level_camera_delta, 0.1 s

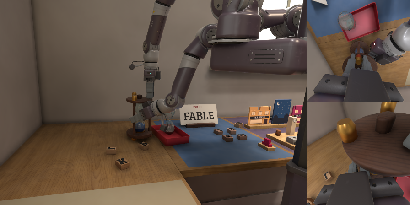R -81 260 857, -77 49 41, 47 0 88, 12. L -12 157 909, 1 100 0, -15 0 -99, 23. Base. Camera 365, 1 21 98, 100 -3 0

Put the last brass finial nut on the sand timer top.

R499500500499500499488 L500501500501557500496 B500500500
